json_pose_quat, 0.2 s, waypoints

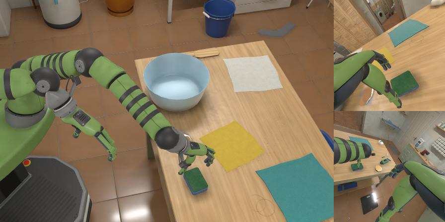R 604 41 375, 0 0 -100, 100 0 0, 118, tips 15 -28 141, 23 110 144, 6 110 144. L 833 291 98, 0 0 -100, -58 -81 1, 94, tips 15 14 145, 23 -95 144, 6 -95 144. Camera 1112 -374 1285, -33 55 -77, 85 53 1
{"right": {"position": [0.604, 0.041, 0.375], "rotation": [0.000, -0.707, -0.707, 0.001], "gripper": 0.118, "thumb": [0.015, -0.028, 0.141], "index": [0.023, 0.110, 0.144], "middle": [0.006, 0.110, 0.144]}, "left": {"position": [0.833, 0.291, 0.098], "rotation": [0.002, 0.952, -0.306, -0.002], "gripper": 0.094, "thumb": [0.015, 0.014, 0.145], "index": [0.023, -0.095, 0.144], "middle": [0.006, -0.095, 0.144]}}

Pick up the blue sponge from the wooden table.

{"left": {"position": [0.846, 0.284, 0.069], "rotation": [0.000, 0.953, -0.302, 0.001]}}
